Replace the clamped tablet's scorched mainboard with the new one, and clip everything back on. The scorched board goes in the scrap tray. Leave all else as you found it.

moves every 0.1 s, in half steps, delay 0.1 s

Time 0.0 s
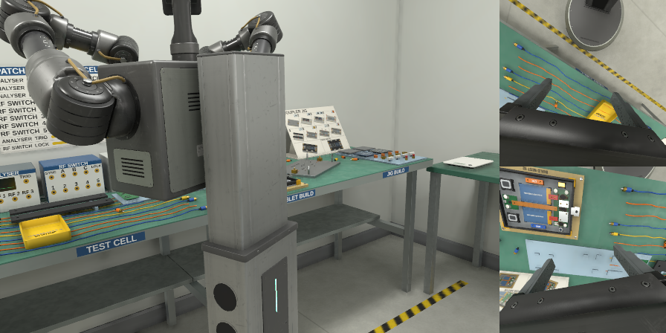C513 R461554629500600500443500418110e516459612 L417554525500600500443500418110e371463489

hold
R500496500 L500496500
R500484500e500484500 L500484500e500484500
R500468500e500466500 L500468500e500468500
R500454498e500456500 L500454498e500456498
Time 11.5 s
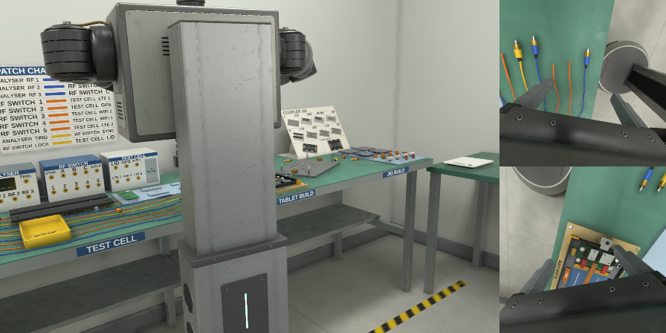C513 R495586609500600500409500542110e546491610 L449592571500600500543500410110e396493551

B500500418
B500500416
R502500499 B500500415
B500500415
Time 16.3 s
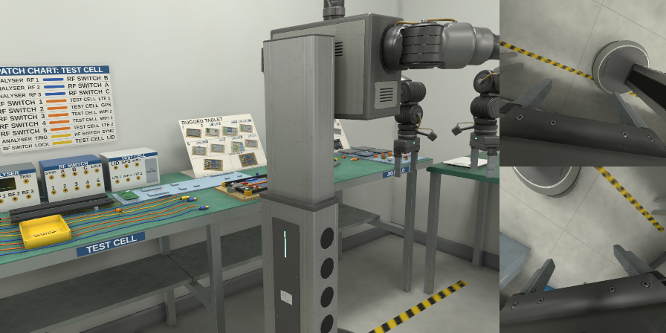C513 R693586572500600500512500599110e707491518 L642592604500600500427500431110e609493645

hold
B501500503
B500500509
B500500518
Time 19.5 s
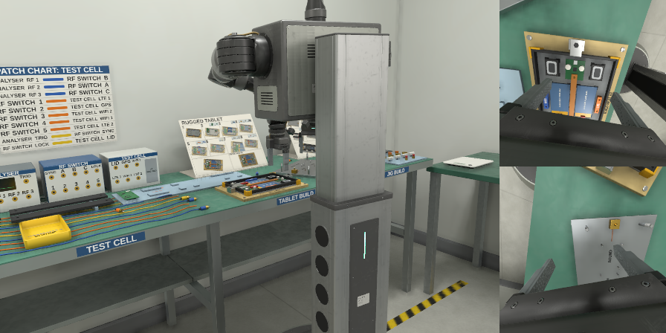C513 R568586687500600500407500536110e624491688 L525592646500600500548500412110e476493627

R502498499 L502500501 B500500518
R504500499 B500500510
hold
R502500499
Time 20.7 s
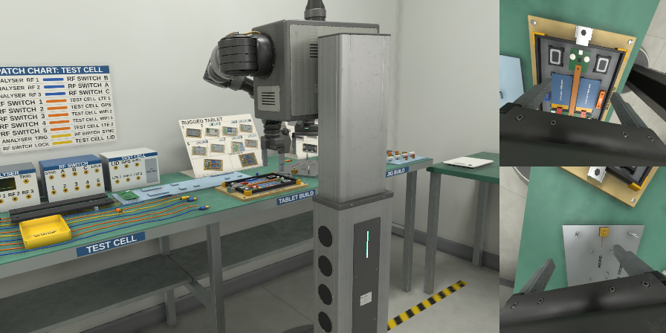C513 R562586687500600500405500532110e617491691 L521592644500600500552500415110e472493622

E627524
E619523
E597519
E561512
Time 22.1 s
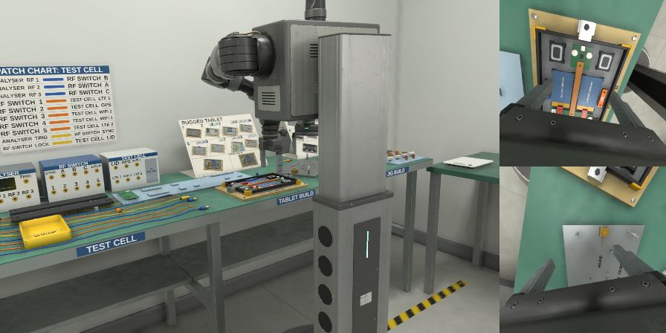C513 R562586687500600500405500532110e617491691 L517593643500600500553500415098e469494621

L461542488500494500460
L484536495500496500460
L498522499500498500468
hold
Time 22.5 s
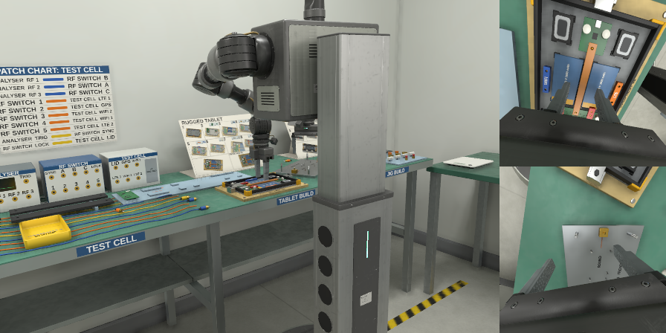C513 R562586687500600500405500532110e617491691 L509602641500600500557500418040e463500618

hold
L498500499
hold
hold
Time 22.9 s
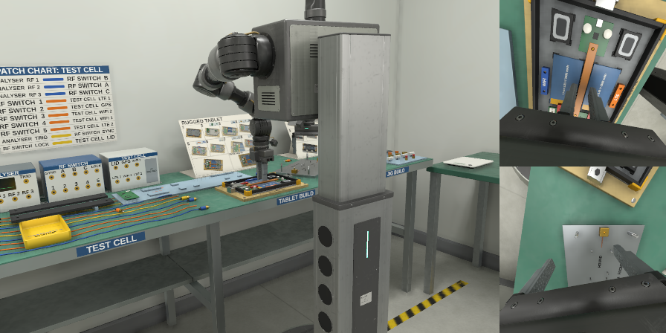C513 R562586687500600500405500532110e617491691 L509603641500600500557500418022e463500618

L500508500
L500516500
L500514500
L500508500
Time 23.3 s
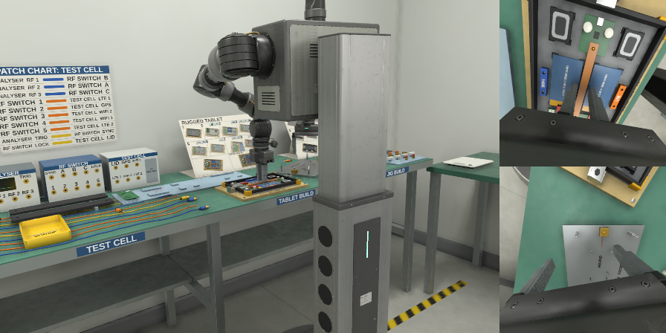C513 R562586687500600500405500532110e617491691 L509604641500600500557500418022e463502618

hold
hold
L501500498500500500478
hold
L500500500
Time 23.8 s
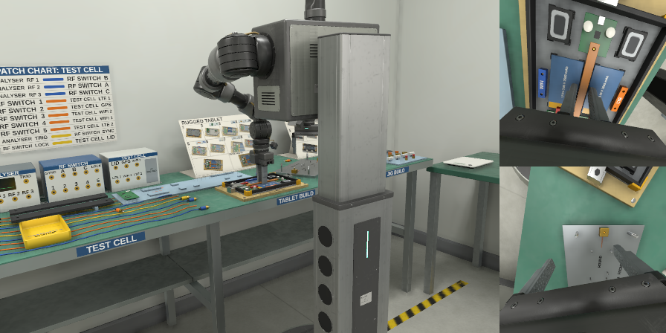C513 R562586687500600500405500532110e617491691 L509605641500600500557500418022e463503618

hold
hold
hold
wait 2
L500482500
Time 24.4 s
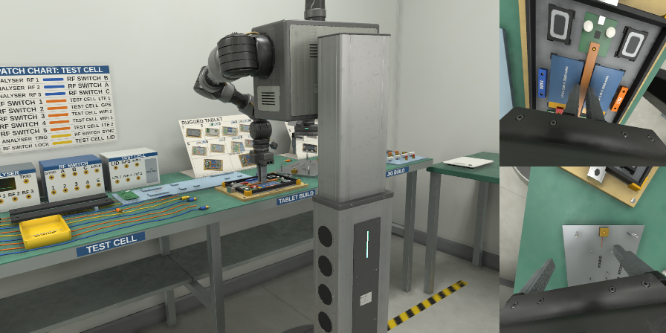C513 R562586687500600500405500532110e617491691 L509606641500600500557500418013e463503618

L497464498500496500500
L481456486500480500500
L458460472500460500500
L433474457500442500500
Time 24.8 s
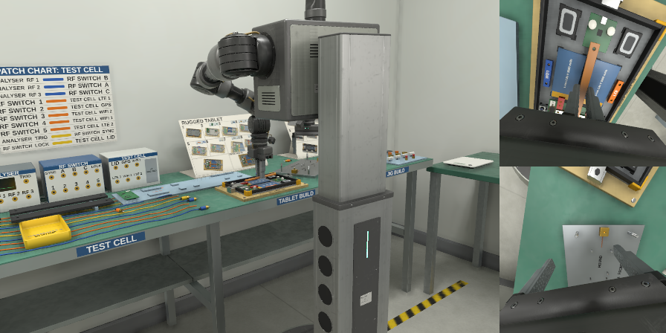C513 R562586687500600500405500532110e617491691 L506599639500600500565500424013e460499618

L415490448500430500500
L407500441498426499500
L408500439498428499500
L408500439500426500500
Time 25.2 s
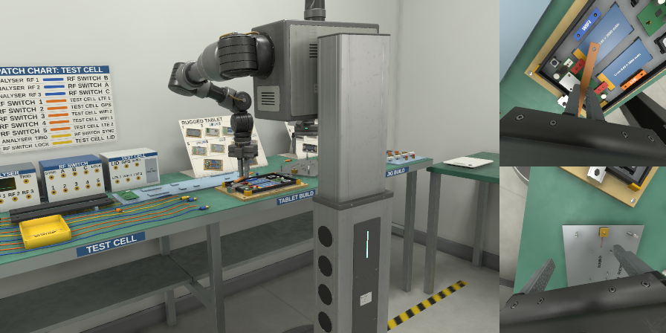C513 R562586687500600500405500532110e617491691 L488596628500600500594500465013e442499608

L410500440500426500500e418498427
L410500440500426500500
L409502442500428500500
L415508443498430499500
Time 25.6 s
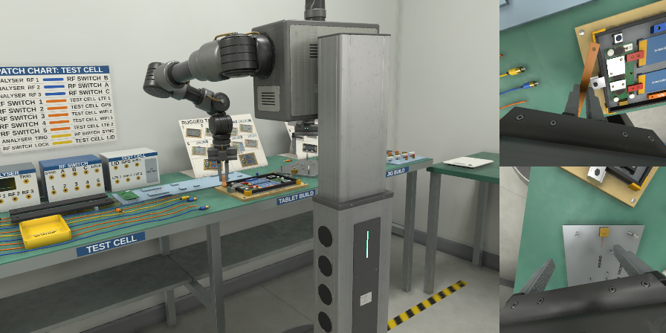C513 R562586687500600500405500532110e617491691 L469596615500600501598500519013e423499592

L427518451497438501500
L453540469499456502500
L480558487499476502500
L497560498500490500500
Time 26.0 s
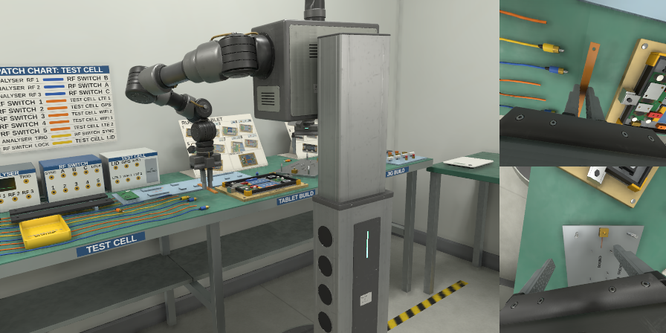C513 R562585687500600500405500532110e617491691 L456602607500600500584500555013e413502577

L501548503
L500528500
L499512497
hold
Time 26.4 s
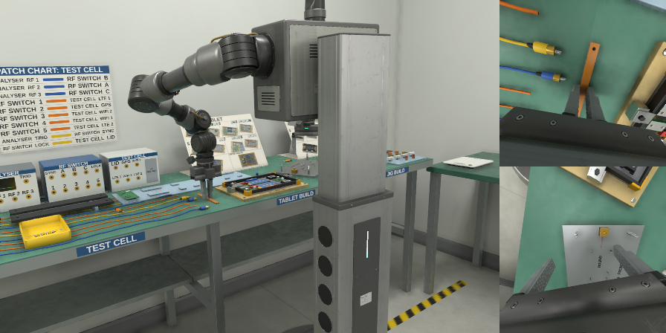C513 R562586687500600500405500532110e617491691 L456611607500600500582500557013e414509576

L500502500500500500510
L500502500500500500506
hold
hold
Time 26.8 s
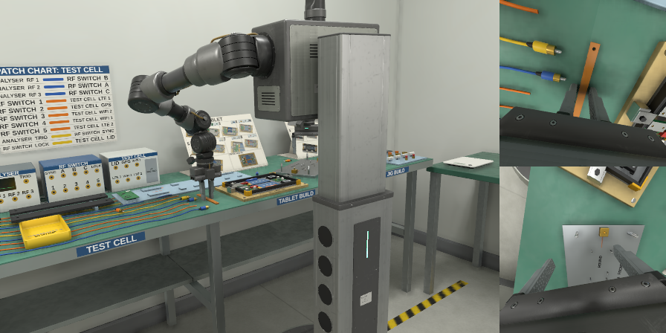C513 R562586687500600500405500532110e617491691 L456611607501600500582500557019e414510575

hold
hold
L500482500e499482506
L502462501500506500500
L509440508500528500500
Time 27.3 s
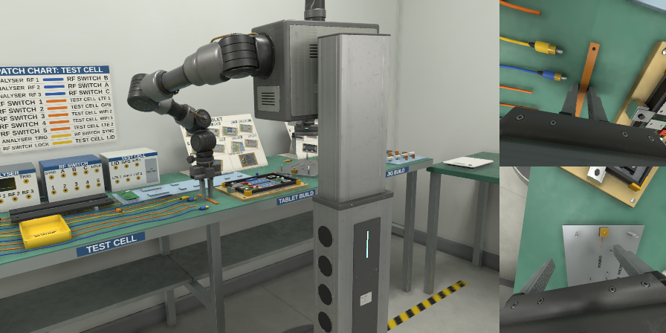C513 R562586687500600500405500532110e617491691 L456609607500600500582500557019e414508576

L520432517500554500500
L542444539500572500500
L560466555499578502500
L573486568499584502500
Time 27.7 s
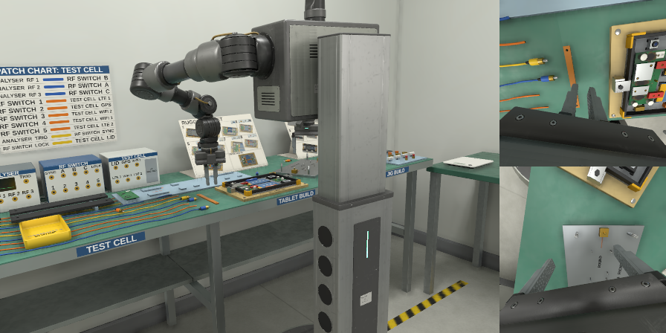C513 R562585687500600500405500532110e617491691 L462597613500600500598500519019e415499582

L579496574500588500500e575488588
L581500575500588500500
L579500574500588500500
L574510566500584500500
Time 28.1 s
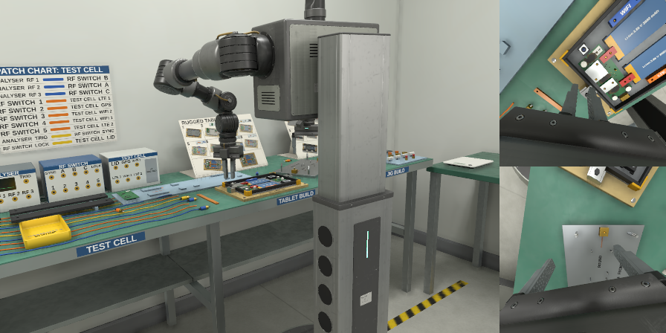C513 R562586687500600500405500532110e617491691 L479596628500600500590500456019e431497600

L563520557501576498500
L537530535501552498500
L513532513500530500500
L502522501501514498500
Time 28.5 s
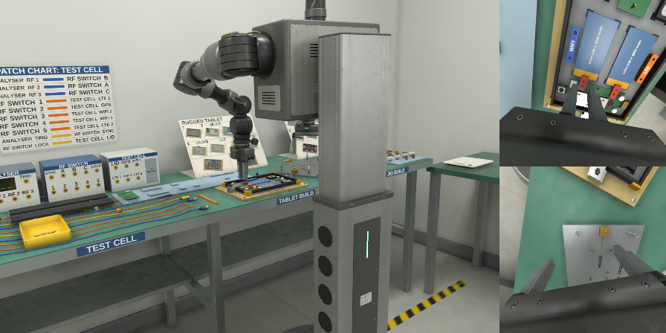C513 R562586687500600500405500532110e617491691 L490601638500600499560500420019e446498611

L498508499503504499500
L498500499
hold
L500500500
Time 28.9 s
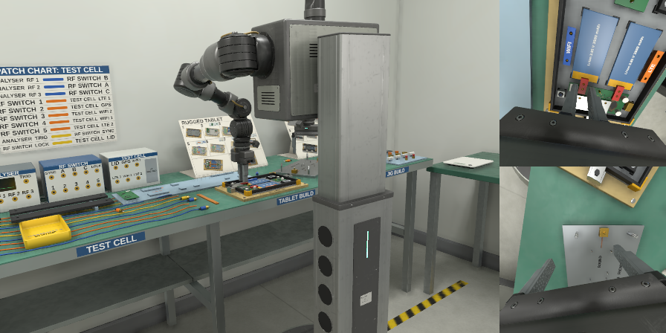C513 R562586687500600500405500532110e617491691 L490603638500600500557500418019e447500611

L500508500
L498514499
L501514498
L500508500
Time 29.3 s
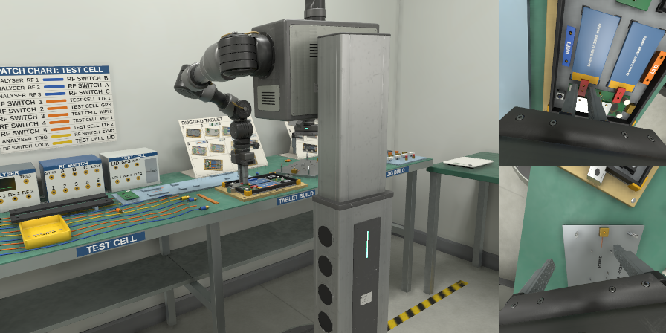C513 R562586687500600500405500532110e617491691 L490605638500600500557500418019e447501611

L500504500
hold
hold
L500500500500500500481
hold
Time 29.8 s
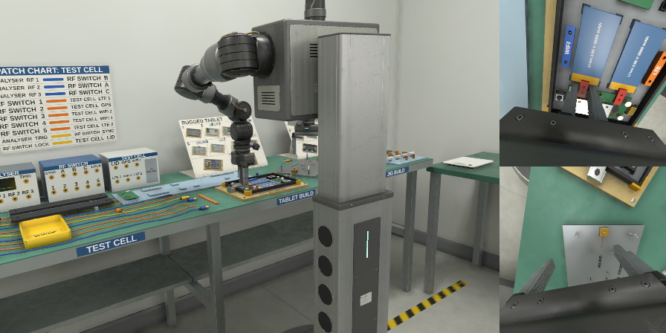C513 R562586687500600500405500532110e617491691 L490605638500600500557500418019e447502611

hold
hold
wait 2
L501484498
L498468499
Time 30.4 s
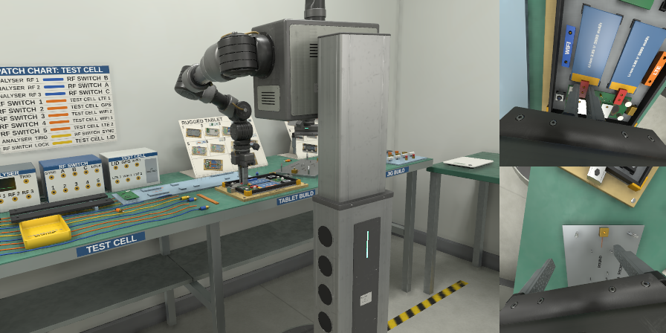C513 R562586687500600500405500532110e617491691 L490605638500600500557500418014e447502611

L483458497
L462460493
L434472493
L413488489
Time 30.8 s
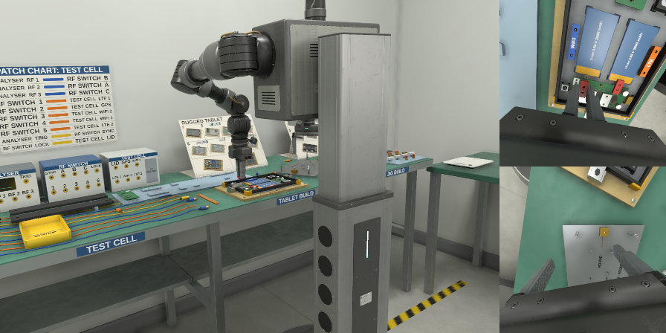C513 R562586687500600500405500532110e617491691 L486598638500600501557501418014e443496609

L403498486
L401502486
L407510488
L420520489
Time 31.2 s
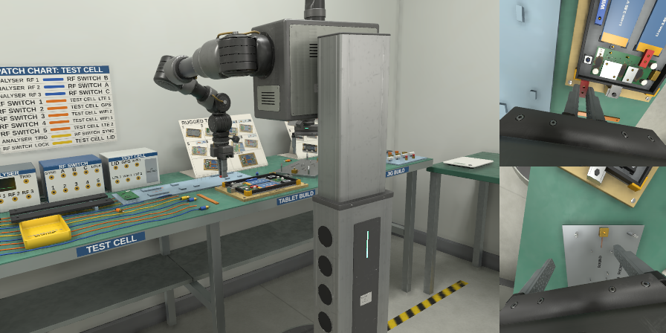C513 R562586687500600500405500532110e617491691 L466597635500600500557500418014e430493600

L441542492
L465558495
L485558498
L496544500
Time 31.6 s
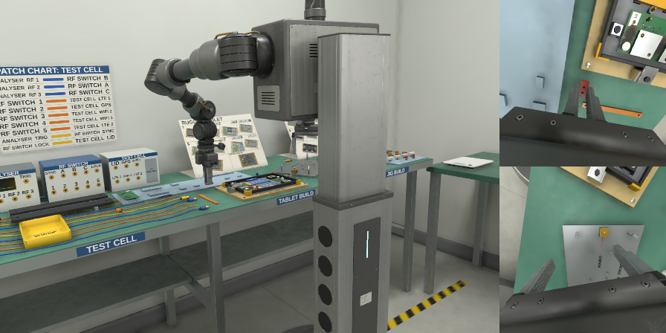C513 R562586687500600500405500532110e617491691 L453605633500600500557500418014e425498594

L500526500
hold
L502502501
L500502500500500500510
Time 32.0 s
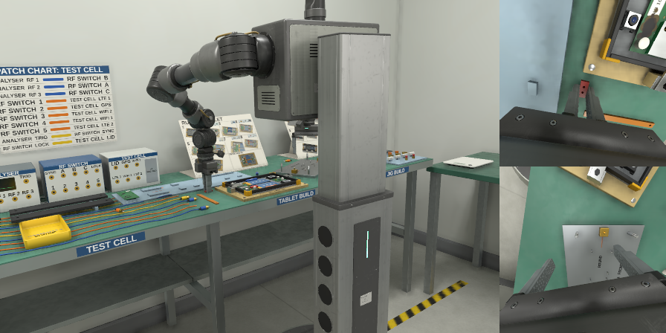C513 R562586687500600500405500532110e617491691 L453611633500600500557500418014e426502594

L500502500500500500506
hold
hold
hold
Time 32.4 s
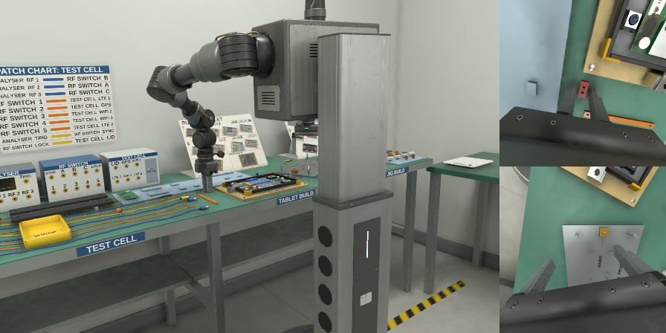C513 R562586687500600500405500532110e617491691 L453611633500600500557500418024e426502594

hold
hold
hold
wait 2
L502484501
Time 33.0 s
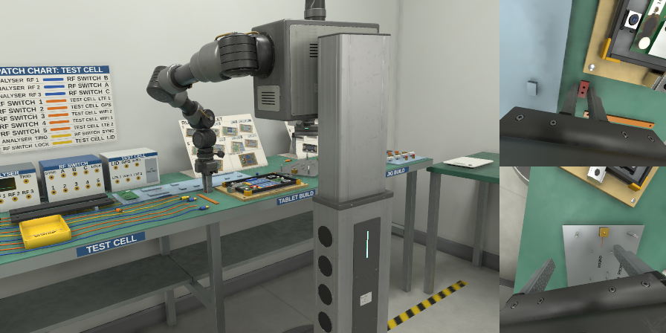C513 R562586687500600500405500532110e617491691 L453611633500600500557500418020e426502594

L502466501
L507446500
L518438494
L542444493
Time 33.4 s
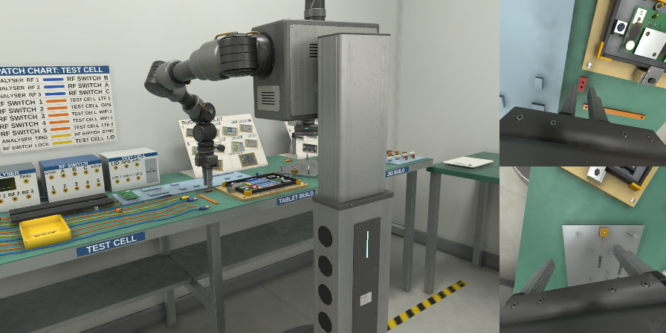C513 R562586687500600500405500532110e617491691 L454603633500600501557501418020e425498594

L565460490
L583480487
L595492486
L602500483
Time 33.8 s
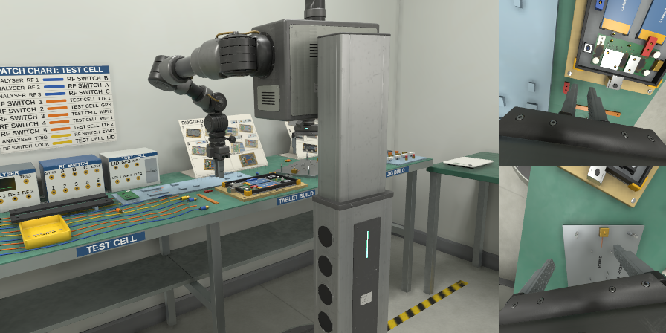C513 R562586687500600500405500532110e617491691 L468596631500600501557501418020e427493597

L599500483
L599500483
L597502484
L587514488
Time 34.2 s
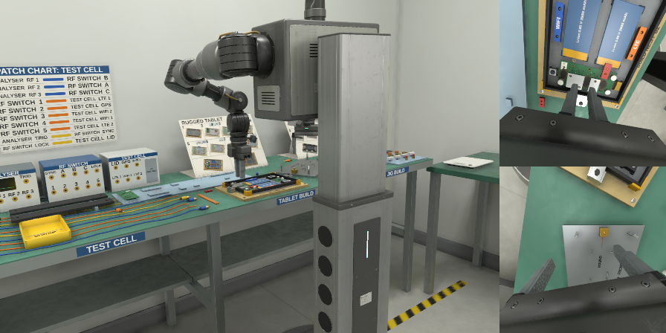C513 R562586687500600500405500532110e617491691 L490596627500600501557501418020e439496607

L571524487
L542530493
L514530497
L500520500
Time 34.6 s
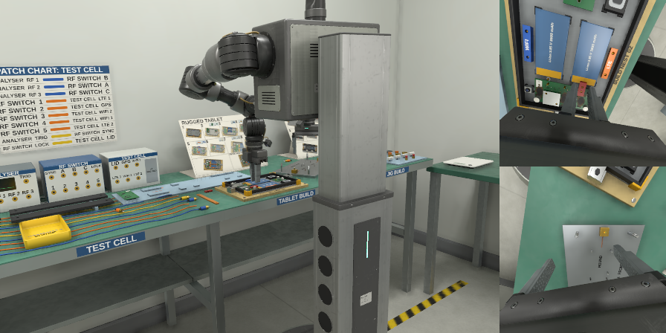C513 R562586687500600500405500532110e617491691 L502601625500600500557500418020e450502613

hold
hold
hold
L500506500
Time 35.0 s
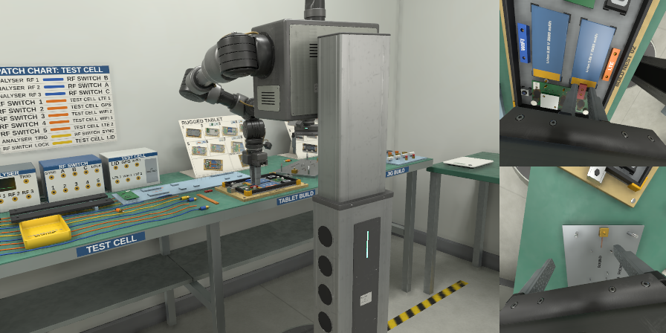C513 R562586687500600500405500532110e617491691 L502603625500600500557500418020e451504612

L498514499
L499514497
L501508498
L500504500
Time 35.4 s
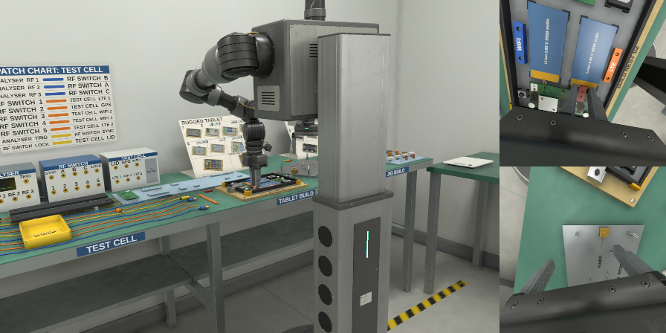C513 R562586687500600500405500532110e617491691 L502605625500600500557500418020e451506612

hold
L500500500
L500500500500500500481
hold
hold
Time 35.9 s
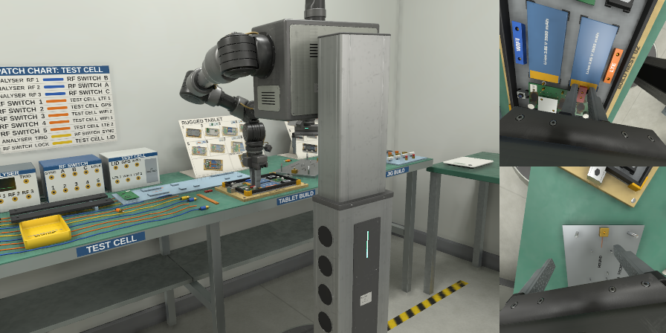C513 R562586687500600500405500532110e617491691 L502605625500600500557500418020e451506612

hold
hold
hold
L501482498
L498466499
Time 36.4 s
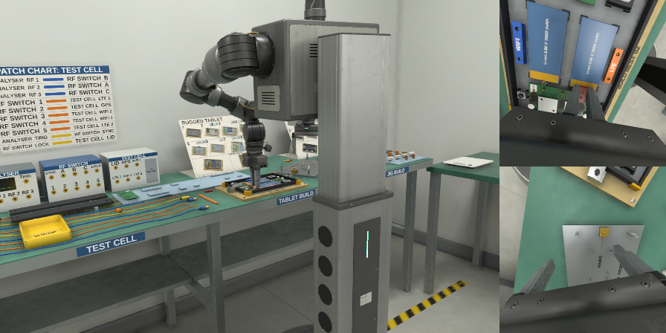C513 R562586687500600500405500532110e617491691 L502605625500600500557500418013e451506612

L477458500
L451462503
L424474505
L404490504
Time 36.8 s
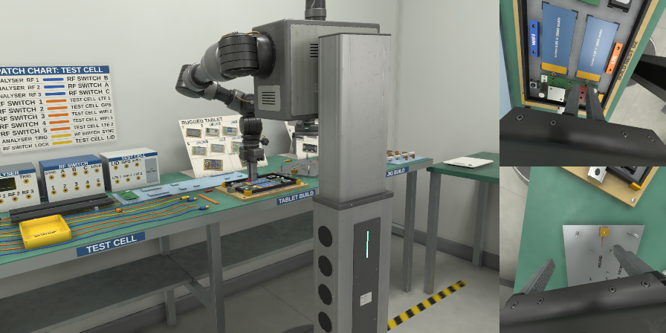C513 R562586687500600500405500532110e617491691 L497598626500600500557501418013e446500611

L394498505
L393500507
L400508507
L408518505
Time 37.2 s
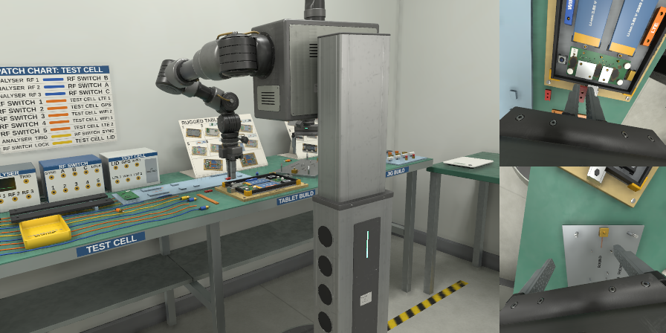C513 R562586687500600500405500532110e617491691 L476596627500600500557500418013e431496600

L432540503
L457558502
L480560502
L495546501
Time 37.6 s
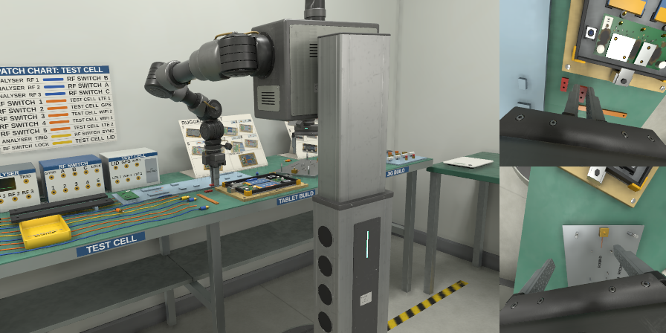C513 R562586687500600500405500532110e617491691 L461604628500600500557500418013e425500593

L502528501
L503512499
L500502500500498500500
L500502500500498500510
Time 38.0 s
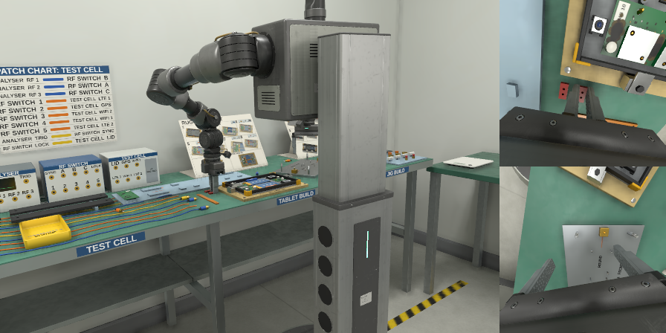C513 R562586687500600500405500532110e617491691 L460611628500600500557500418013e426505593

L500502500500500500506
hold
hold
hold
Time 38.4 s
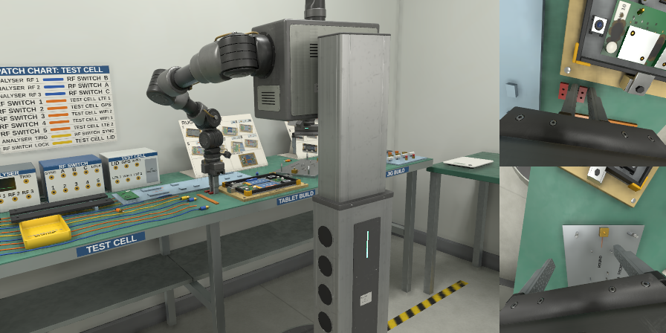C513 R562586687500600500405500532110e617491691 L460611628500600500557500418019e426505593

hold
L501484498
L501468498
L506448501
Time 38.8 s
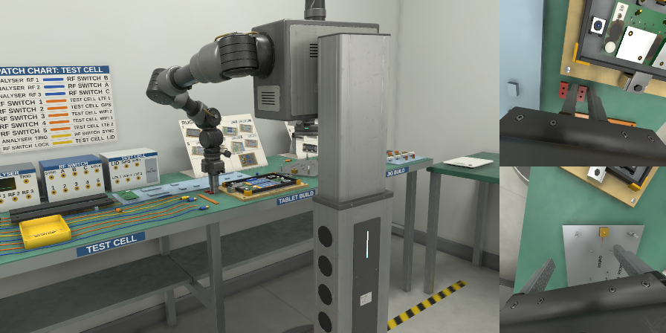C513 R562586687500600500405500532110e617491691 L460609628500600500557500418019e426504593

L515438502500500500520
L538442507
L560458509
L579480513
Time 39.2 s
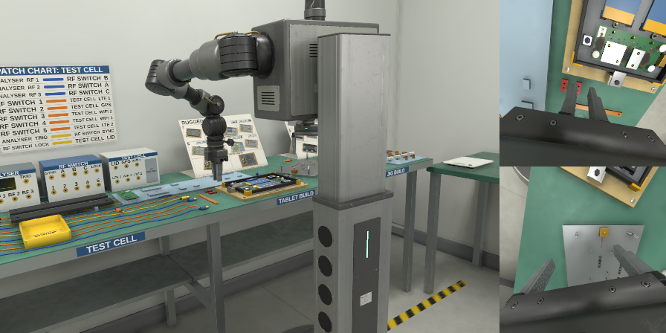C513 R562586687500600500405500532110e617491691 L466597629500600501557501418028e425497595

L589496515
L583514513
L566524510
L538530507
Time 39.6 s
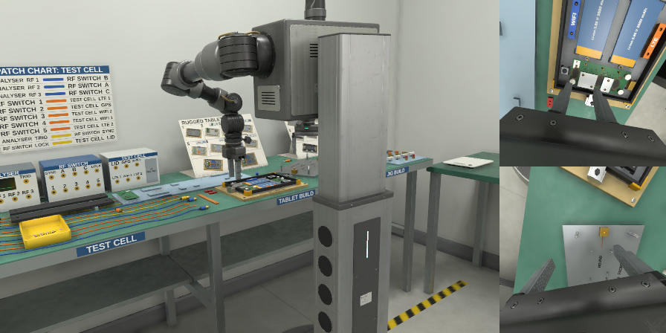C513 R562586687500600500405500532110e617491691 L483598632500600500557500418039e436498604

L515530502
L500518500
hold
hold
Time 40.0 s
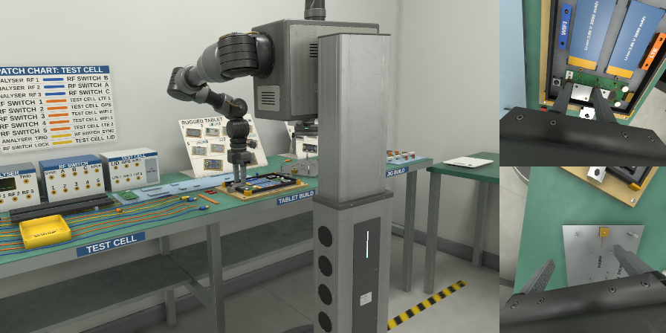C513 R562586687500600500405500532110e617491691 L486603632500600500557500418039e441503607

hold
L500508500
L498516499
L499516497
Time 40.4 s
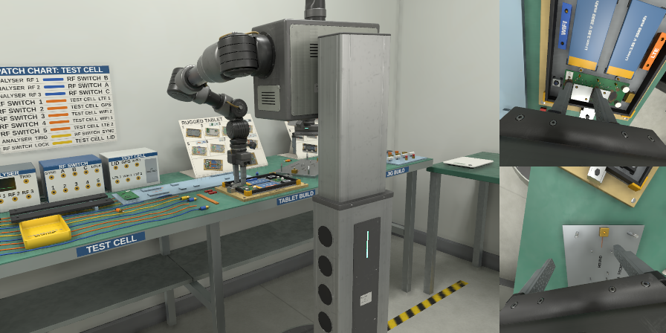C513 R562586687500600500405500532110e617491691 L486604632500600500557500418039e441503606

L500508500
hold
hold
L501500498498500499461
hold
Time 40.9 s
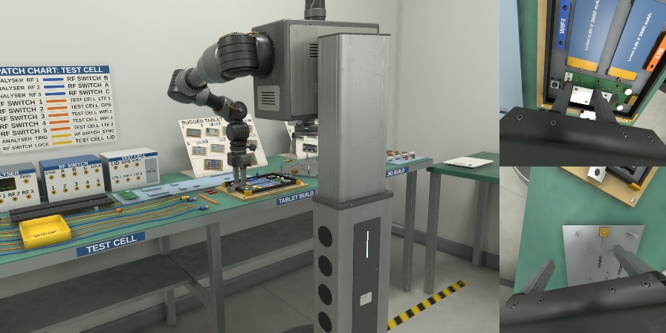C513 R562586687500600500405500532110e617491691 L486605632500600500557500418039e441505606

L500500500500500500500
hold
hold
hold
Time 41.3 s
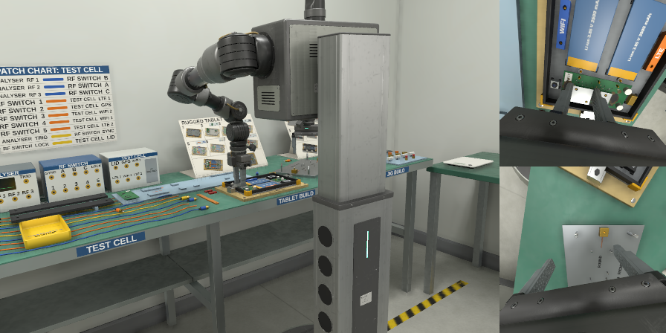C513 R562586687500600500405500532110e617491691 L486605632500600500557500418035e441505606

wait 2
L500486500
L498472499
L489462491
L475460480
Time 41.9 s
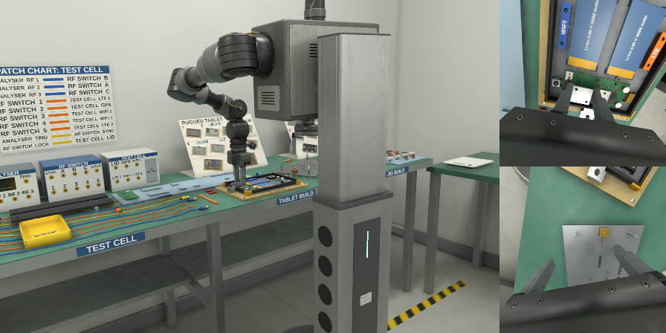C513 R562586687500600500405500532110e617491691 L486603632500600500557500418035e440503606

L451470465
L436486456
L431508451
L438524455
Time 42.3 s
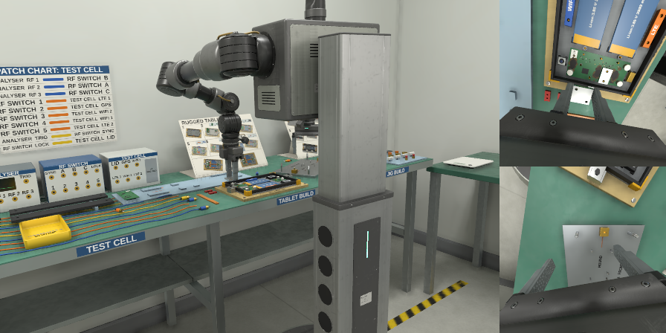C513 R562586687500600500405500532110e617491691 L477597626500600500557500418035e431498600

L458544469
L477558484
L488556493
L497542498
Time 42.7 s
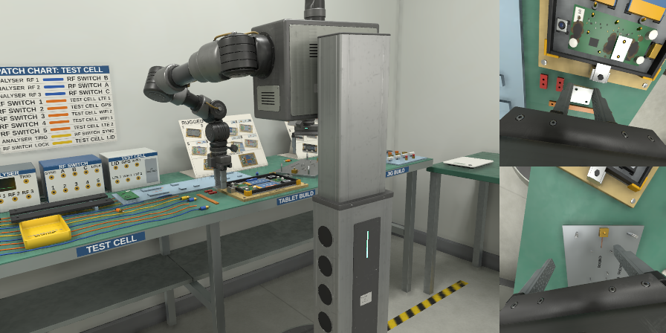C513 R562586687500600500405500532110e617491691 L467605619500600500557500418035e424503592

L500522500
L500510500
hold
L501502498500500500510
